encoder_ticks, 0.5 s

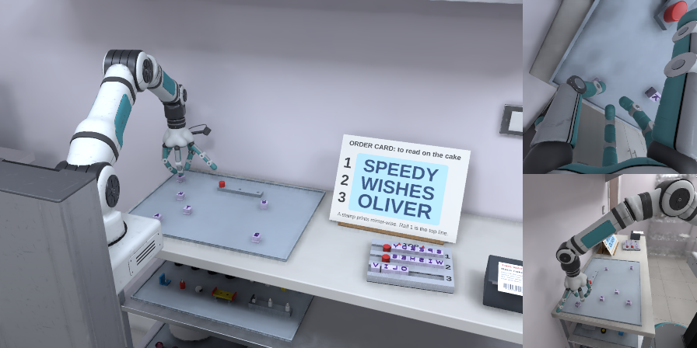R joints -15 57 66 -3 61 -151, 708 159 62, -5 -5 -100, -97 23 3, 31, tips 0 -24 146, 112 -36 130, 14 19 146, -14 19 146, -111 -36 131. Torso joints 750. Base. Camera -716 -707 860, 83 34 -45, 37 -93 -2
1883,2694,2794,2018,2743,334,31,0,-24,146,112,-36,130,14,19,146,-14,19,146,-111,-36,131,750,0,0,2048

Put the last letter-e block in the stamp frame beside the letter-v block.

1881,2708,2790,2046,2694,298,31,0,-23,146,113,-36,129,14,18,146,-14,19,147,-113,-37,129,750,0,0,2048
